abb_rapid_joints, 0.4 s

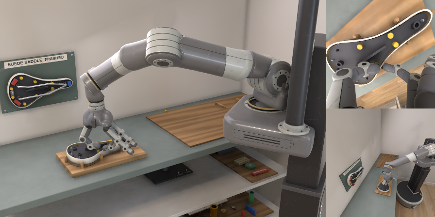R joints -52 68 -56 88 42 72 118, 638 162 55, -3 -1 -100, -94 -35 3, 7, tips 0 -14 151, 30 123 158, 0 16 159, -30 123 159. Torso joints 863. Base. Camera -241 1350 803, 42 -83 -37, -89 -45 -1
MoveAbsJ [-51.7,68.1,-56.4,88.4,41.7,72.0,117.7], vmax, fine, tool0;
g_MoveTo 7.0;
Set_thumb [0.0,-14.0,151.2];
Set_index [30.3,123.3,158.3];
Set_middle [0.0,16.2,159.4];
Set_ring [-30.3,122.8,158.8];
Set_torso [862.6];
Set_base [0.0,0.0,0.0];

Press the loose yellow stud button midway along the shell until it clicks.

MoveAbsJ [-52.3,66.4,-57.0,89.3,39.2,73.7,117.7], vmax, fine, tool0;
g_MoveTo 17.1;
Set_thumb [0.0,-24.4,163.6];
Set_index [30.3,125.9,155.8];
Set_middle [0.0,16.0,160.1];
Set_ring [-30.3,124.8,156.7];
Set_torso [861.4];
